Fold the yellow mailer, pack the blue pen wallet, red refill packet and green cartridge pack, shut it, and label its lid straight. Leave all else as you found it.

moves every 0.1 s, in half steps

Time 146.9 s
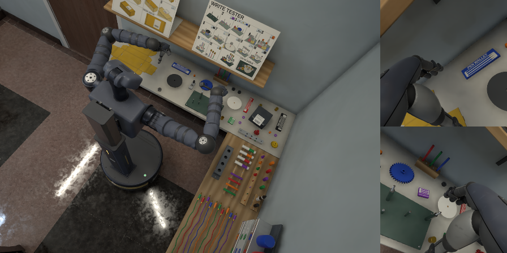C565 R579824450500600500553500585096t515488623i521606624m504606625r487607622l472604602e550773350 L496828527500600500447500415096t515512623i521394624m504394625r487393622l472396602e410799536

hold
L492504486
L479512466
L459520465500502500500
L437526479500504500500
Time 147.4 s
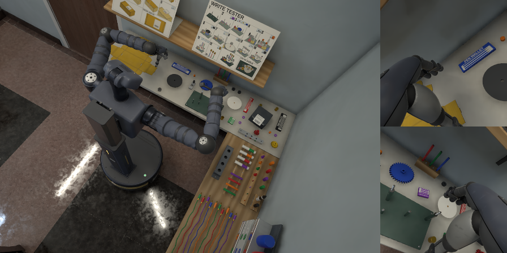C565 R579824450500600500553500585096t515488623i521606624m504606625r487607622l472604602e550773350 L491830522500600500447500416096t515512623i521394624m504394625r487393622l472396602e407800537

L421528511500508500500
L417526547498510500500
L416522565498510500500e380522492
L417522569500512502500e375518483
L418522567500512502500
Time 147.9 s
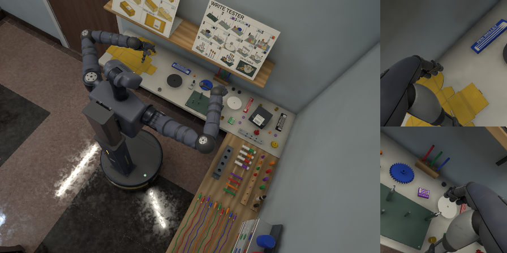C565 R579824450500600500553500585096t515488623i521606624m504606625r487607622l472604602e550773350 L467838535500600500438500421096t515512623i521394624m504394625r487393622l472396602e378807536

L418522567500510500500
L429520561500508500500
L443514547500508500500
L465508529
hold
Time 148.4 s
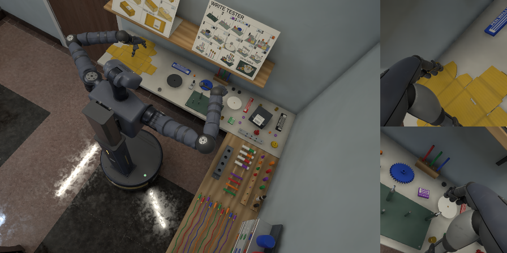C565 R579824450500600500553500585096t515488623i521606624m504606625r487607622l472604602e550773350 L451842547500600500433500426096t515512623i521394624m504394625r487393622l472396602e356811528

L500500502
hold
hold
Lm500502500
Li498500500m500519499r500511501l500502501
Li496500500m500544485r500542494l502524507
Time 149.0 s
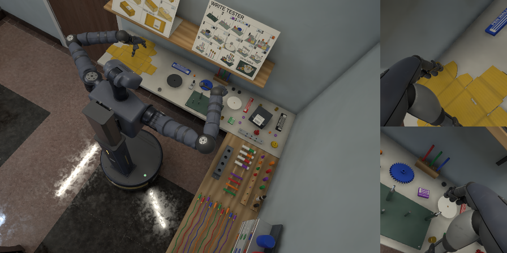C565 R579824450500600500553500585096t515488623i521606624m504606625r487607622l472604602e550773350 L452842548500600500433500426096t515512623i521394624m504400625r488396622l472396603e356811528

Li495500500m502554462r502563467l506554496
Lm502540457r503550448l507560468
Li498500500m502517470l505537455
Ll501510466
Lm500501494l500500486
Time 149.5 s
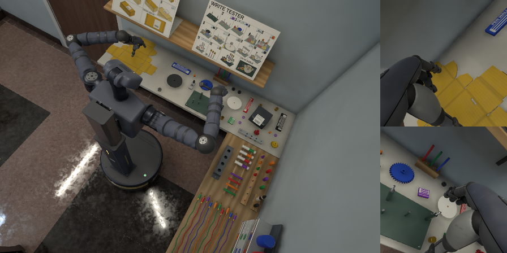C565 R579824450500600500553500585096t515488623i521606624m504606625r487607622l472604602e550773350 L452842548500600500433500426072t515512623i515395624m506457579r490461571l479462566e356811528

Lm500500495r500499495l500499494
hold
Ri501500500r500489501l500498501
Ri502500500m501500500r500458494l502476507
Ri502500500m502500500r502437467l506446496
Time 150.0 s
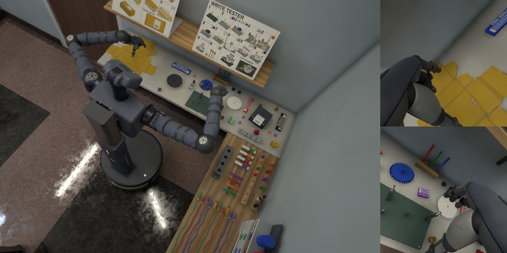C565 R579824450500600500553500585096t515488623i522605624m504606625r487589622l472597606e550773350 L452842548500600500433500426072t515512623i515394624m506457574r490460566l479461560e356811528

Rm502500500r503451448l507440468
Rl505463455
Rl501490466
Rl500500486
Rr500500495l500501494
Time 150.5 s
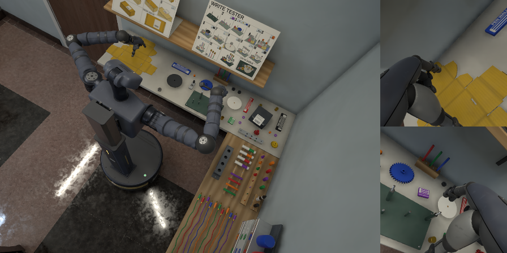C565 R579824450500600500553500585096t515488623i523606624m506606625r490540571l478538563e550773350 L452842548500600500433500426072t515512623i515394624m506457574r490460566l479461560e356811528

R500496500 L500502500
R500488500e500492500 Le496490497
R500480500e500482500 Le494482497
R498472500e500472500 Le494480497
R498468500e500468500 Le496480497
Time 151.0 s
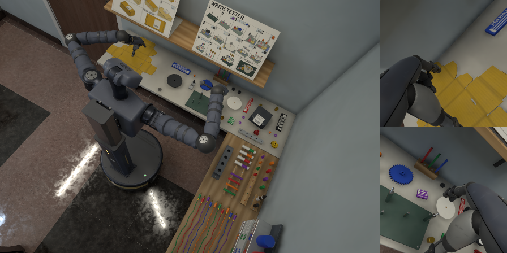C565 R579820450500600500553500585096t515488623i523606624m506606625r490540566l479539560e550769350 L452842548500600500433500426072t515512623i515394624m506457574r490460566l479461560e355808527

R500468500e500466500 Le496478497
R500472500e500470500 L500500500e496480497
R500478500e500476500 Le496484497
R500486500e500486500
hold
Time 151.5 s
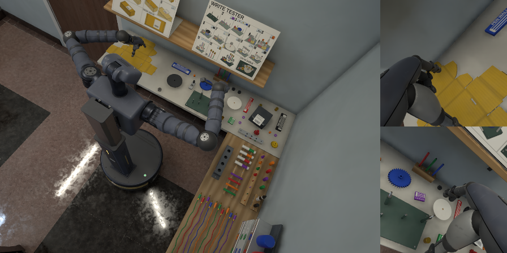C565 R579813450500600500553500585096t515488623i523606624m506606625r490540566l479539560e550762350 L452842548500600500433500426072t515512623i515394624m506457574r490460566l479461560e354803527

hold
L500498500
hold
R498504498500500502500
R496510497501498504500e509522493
R494518501503496507500e516540491
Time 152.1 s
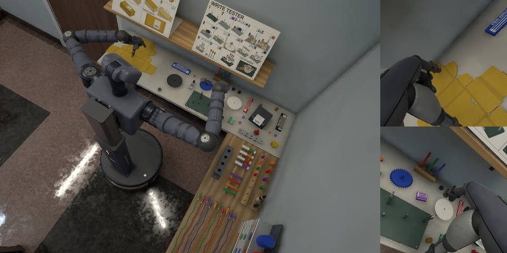C565 R578815450498600501552500585096t515488623i523606624m506606625r490540566l479539560e551764350 L452842548500600500433500426072t515512623i515394624m506457574r490460566l479461560e354803527

R489526502503492509500e520550491
R483530505504490511500e523560494
R476534512504488511500e528570501
R468538521504484513500e533582510
R458540529504478513500e535588522
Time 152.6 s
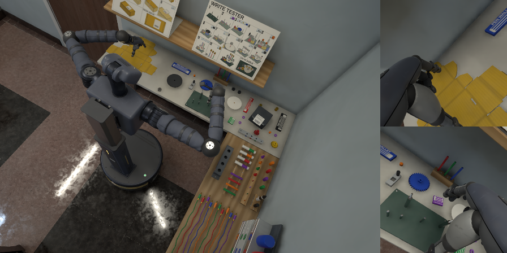C565 R571824453487599504541502591096t515488623i523606624m506606625r490540566l479539560e558782349 L452842547500600500433500426072t515512623i515394624m506457574r490460566l479461560e354803527

R449538540504474511500e535588530
R437532548505470509500e537588547
R426526556505464509500e536586563 Le500498502
R419520561505462505500e533580579
R412510564506460501500e529568590
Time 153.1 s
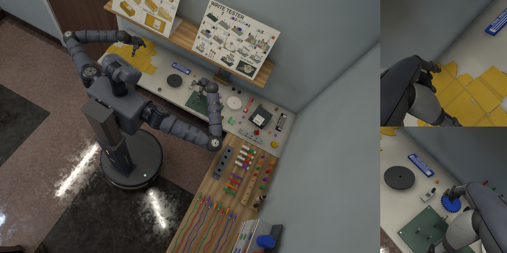C565 R552831468479598502509500600096t515488623i523606624m506606625r490540566l479539560e567806364 L452842547500600500433500426072t515512623i515394624m506457574r490460566l479461560e354803527

R406504561505456497500e524556595
R405496555505456493500e517542600
R406492549506458491500e511530601
R409490543504460489500e507518601
R415488536504462487500e502508596
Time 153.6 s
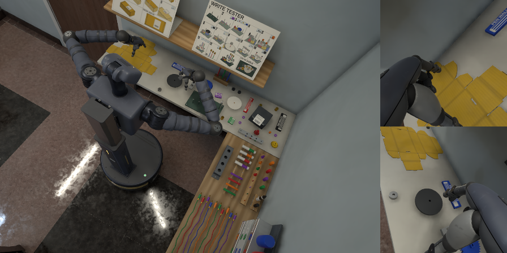C565 R527830482488599499469497595096t515488623i523606624m506606625r490540566l479539560e572816392 L452842548500600500433500426072t515512623i515394624m506457574r490460566l479461560e354803527

R424486528504466487500e498502585
R436488520504470487500e496496570
R447490513504476489500e494492560
R460492509502482490500
R475494506501488494500
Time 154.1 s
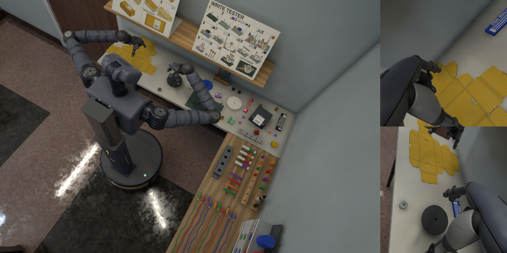C565 R512827487499600500447500585096t515488623i523606624m506606625r490540566l479539560e571816411 L452842548500600500433500426072t515512623i515394624m506457574r490460566l479461560e354803527

R487496504500494498500
R496498499500498500500
hold
hold
hold
B500500501
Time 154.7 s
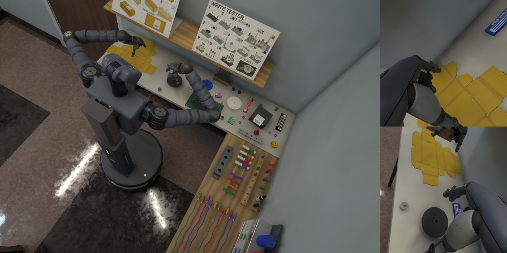C565 R511827487500600500446500584096t515488623i523606624m506606625r490540566l479539560e570815413 L452842548500600500433500426072t515512623i515394624m506457574r490460566l479461560e354803527

B499500505
R500500500 B498500511
B497500519
B497500526
R498500502 L496500499 B496500533
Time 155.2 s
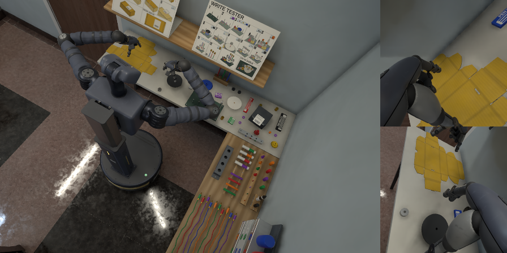C565 R506827490500600500441500581096t515488623i523606624m506606625r490540566l479539560e570815419 L444842547500600500437500422072t515512623i515394624m506457574r490460566l479461560e348803521

B494500539
B493500545
B493500550
B492500556
B491499561
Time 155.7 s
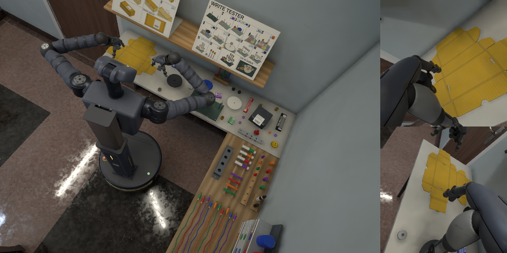C565 R487827499500600500426500567096t515488623i523606624m506606625r490540566l479539560e564815440 L414842543500600500454500411072t515512623i515394624m506457574r490460566l479461560e328803501

R498500500 L498500500 B491499566
B490499570
B489499573
B489499576
B489499578
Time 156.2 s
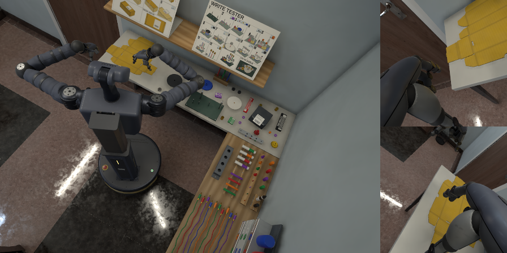C565 R458827505500600500410500544096t515488623i523606624m506606625r490540566l479539560e549815469 L376842526500600500481500402072t515512623i515394624m506457574r490460566l479461560e305803463

B488499580
B488499582
R500498498502498500500 B488499583
B488499583
R500500500500500500500 B488499582
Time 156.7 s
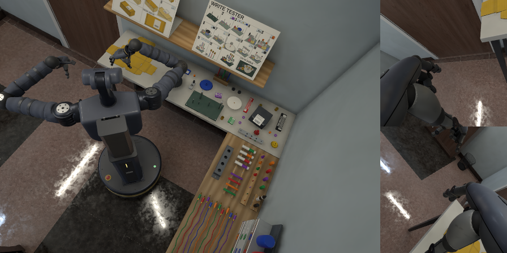C565 R424827501500600500401500513096t515488623i523606624m506606625r490540566l479539560e522815496 L340842496500600500512500401072t515512623i515394624m506457574r490460566l479461560e292803414

B489499581
B489499579
B489499577
B489499574
B490499571
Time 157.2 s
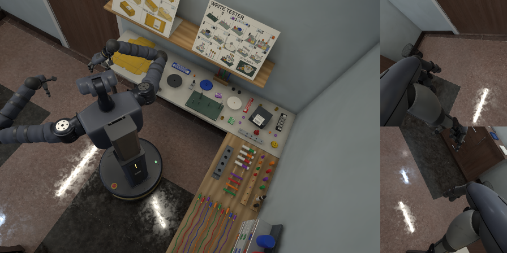C565 R398827490500600500401500486096t515488623i523606624m506606625r490540566l479539560e490815513 L318842462500600500539500408072t515512623i515394624m506457574r490460566l479461560e295803365

B490499567
B491499562
B492499557
R502500500 B493499552
B493499547
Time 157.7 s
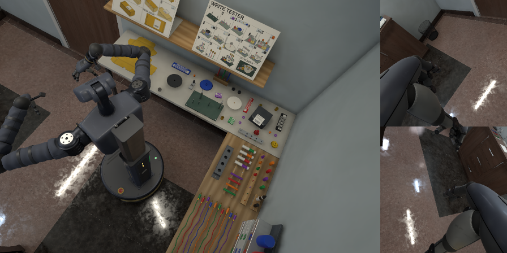C565 R377827474500600500408500462096t515488623i523606624m506606625r490540566l479539560e463815518 L307842427500600500561500420072t515512623i515394624m506457574r490460566l479461560e308803330

B494499540
B495499534
R502500502 L502498502 B496499527
R502500502 B497499521
L500500502 B498500514
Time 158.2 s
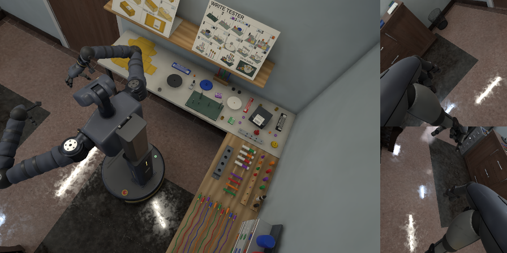C565 R370827465500600500412500452096t515488623i523606624m506606625r490540566l479539560e448815519 L305842411500600500569500428072t515512623i515394624m506457574r490460566l479461560e317803313

L500500502 B499500508
B503500502
B511500500
B522500500
B533500502
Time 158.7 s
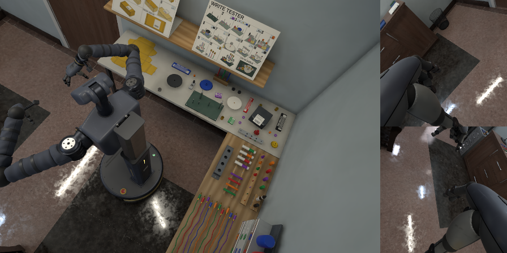C565 R365827469500600500412500452096t515488623i523606624m506606625r490540566l479539560e444815522 L300841414500600500569500428072t515512623i515394624m506457574r490460566l479461560e314803315

B542500503
R495502503 B550500503
B557500503
B562500502
B564500501
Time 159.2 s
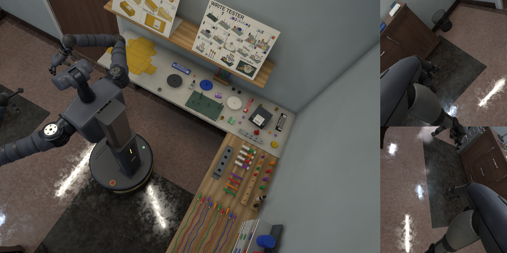C565 R340827487500600500412500452096t515488623i523606624m506606625r490540566l479539560e421815538 L275842432500600500569500428072t515512623i515394624m506457574r490460566l479461560e291803331

B566500501
B565500501
B563500501
L502500500 B558500501
B552500500
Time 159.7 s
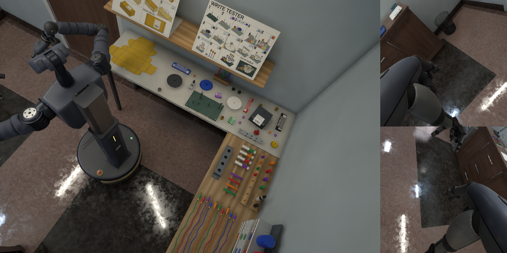C565 R312827507500600500412500452096t515488623i523606624m506606625r490540566l479539560e392815559 L247842453500600500569500428072t515512623i515394624m506457574r490460566l479461560e263803352

B545500500
B536500500
B526500501
B515500501
B505500499
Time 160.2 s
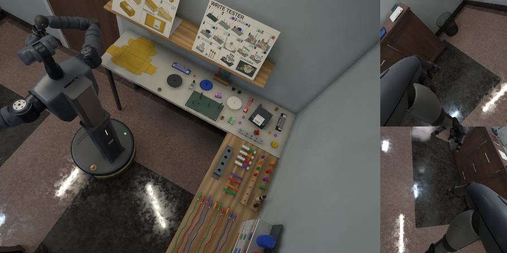C565 R299827516500600500413500451096t515488623i523606624m506606625r490540566l479539560e378815570 L235842461501600500569499428072t515512623i515394624m506457574r490460566l479461560e249803363

B500500494
B499500486
B500500477
R499502504500502500500 B500500470
L499500504 B500500465
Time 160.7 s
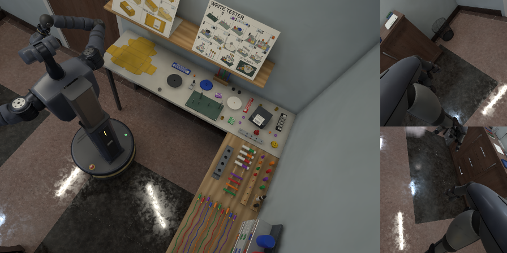C565 R306827521500600500409500458096t515488623i523606624m506606625r490540566l479539560e386815569 L237842471500600500564500423072t515512623i515394624m506457574r490460566l479461560e245803370

B500500459
R504498499 B500500453
B500500447
L502500502 B500500442
B500500437
